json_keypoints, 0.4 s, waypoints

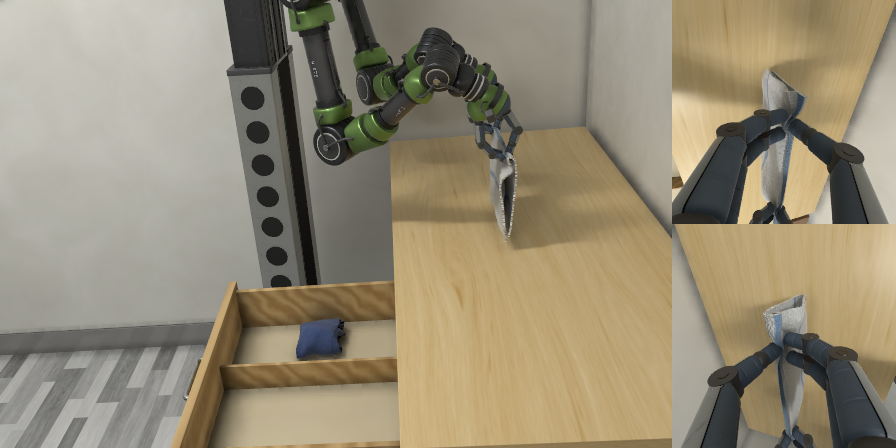R 502 -356 1005, 27 4 -96, -95 -12 -27, 3, tips 0 -11 146, 12 9 146, -12 9 145. L 479 -183 1005, 27 3 -96, 95 13 27, 0, tips 0 13 145, 12 -4 146, -12 -4 146. Base. Camera 455 -1902 1597, -19 88 -43, 98 17 -10
{"right": {"points": [469.9, -360.6, 1120.3, 513.1, -355.0, 1008.0, 491.6, -357.8, 1001.8], "thumb": [0.0, -10.9, 145.5], "index": [11.5, 8.6, 145.7], "middle": [-11.5, 9.0, 145.3]}, "left": {"points": [446.5, -186.7, 1120.0, 488.6, -181.4, 1007.3, 469.2, -184.0, 1001.8], "thumb": [0.0, 13.1, 144.9], "index": [11.5, -4.1, 145.6], "middle": [-11.5, -4.5, 145.9]}, "base": [0.0, 0.0, 0.000]}

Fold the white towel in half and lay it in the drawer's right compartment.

{"right": {"points": [468.0, -361.4, 1135.2, 511.9, -355.6, 1023.2, 492.9, -358.1, 1017.4], "thumb": [0.0, 6.8, 137.0], "index": [11.5, -3.6, 140.6], "middle": [-11.5, -1.9, 140.7]}, "left": {"points": [443.8, -187.7, 1134.9, 488.1, -181.1, 1023.1, 469.2, -183.6, 1017.3], "thumb": [0.0, -3.1, 137.6], "index": [11.5, 6.9, 140.6], "middle": [-11.5, 7.6, 140.3]}, "base": [0.1, 0.0, 0.000]}
